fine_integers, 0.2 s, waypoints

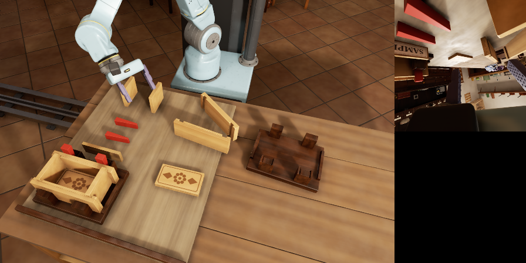R 485 -111 132, 37 55 -75, -82 58 2, 72. Camera 987 227 689, -60 -16 -78, -26 97 0
48507,-11128,13204,-11242,21950,4553,7200

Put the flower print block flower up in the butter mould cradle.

52471,-7541,12686,-12882,21719,4712,7200
